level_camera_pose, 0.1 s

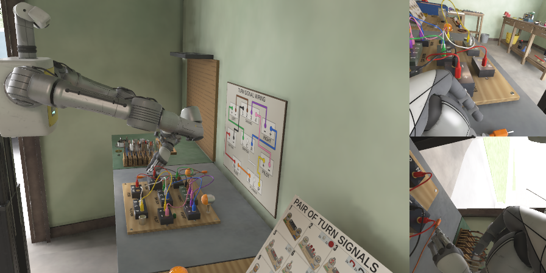R -147 448 1498, 5 71 70, -100 0 7, 21, tips 14 25 134, 17 77 135, 7 47 80, -11 43 71. L -275 637 1598, -65 74 -19, -28 0 96, 10, tips 16 -32 134, 17 -69 136, 7 -47 80, -11 -44 71. Base. Camera 680, 1 27 96, 100 -3 0
R463612625505571570400500507021t500500500i500500500m500500500r500500500 L431659650435574481472500596010t500500500i500500500m500500500r500500500 B500500500

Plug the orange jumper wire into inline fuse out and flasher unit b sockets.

L427662648435574481473500596010i500501499r500500499
